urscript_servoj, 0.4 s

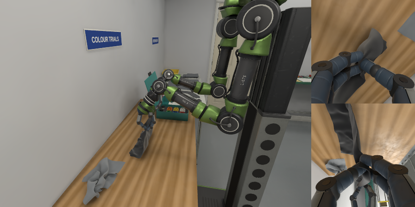R joints -5 -4 115 -153 67 13, 488 -59 1066, -4 56 -83, -100 -8 -1, 0, tips 0 -2 144, 12 4 147, -12 5 147. L joints -15 -3 116 -25 -79 -142, 492 158 1043, 4 -1 -100, 90 43 3, 0, tips 0 4 142, 12 -8 145, -12 -8 145. Torso joints 799. Base. Camera 290 879 1494, 19 -90 -38, -98 -20 0
servoj([-0.0939, -0.0662, 2.0035, -2.6733, 1.1771, 0.2271]) # right
rq_move(255) # right
set_thumb([0.000, -0.002, 0.144]) # right
set_index([0.012, 0.004, 0.147]) # right
set_middle([-0.012, 0.005, 0.147]) # right
servoj([-0.2621, -0.0464, 2.0231, -0.4359, -1.3840, -2.4797]) # left
rq_move(255) # left
set_thumb([0.000, 0.004, 0.142]) # left
set_index([0.012, -0.008, 0.145]) # left
set_middle([-0.012, -0.008, 0.145]) # left
set_torso([0.799])
set_base([0.000, 0.000, 0.0000])

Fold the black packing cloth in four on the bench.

servoj([-0.1015, -0.2016, 2.0104, -2.6481, 1.0602, 0.1683]) # right
set_thumb([0.000, 0.017, 0.133]) # right
set_index([0.012, -0.014, 0.138]) # right
set_middle([-0.012, -0.011, 0.139]) # right
servoj([-0.3012, -0.1631, 2.0305, -0.4899, -1.3202, -2.3609]) # left
set_thumb([0.000, -0.009, 0.135]) # left
set_index([0.012, 0.005, 0.139]) # left
set_middle([-0.012, 0.005, 0.139]) # left
set_base([0.000, 0.000, 0.0002])
